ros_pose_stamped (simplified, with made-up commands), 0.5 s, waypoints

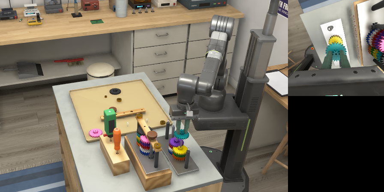R 333 493 160, 0 0 -100, 100 5 0, 21. Base. Camera 657 1629 1084, -12 -83 -55, -99 12 3
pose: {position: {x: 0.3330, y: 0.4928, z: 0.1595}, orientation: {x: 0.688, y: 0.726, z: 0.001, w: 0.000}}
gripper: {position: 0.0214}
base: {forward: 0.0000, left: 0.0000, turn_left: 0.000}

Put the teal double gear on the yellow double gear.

pose: {position: {x: 0.3315, y: 0.4947, z: 0.1585}, orientation: {x: 0.687, y: 0.726, z: 0.002, w: -0.001}}
gripper: {position: 0.0004}
base: {forward: 0.0004, left: 0.0001, turn_left: 0.000}
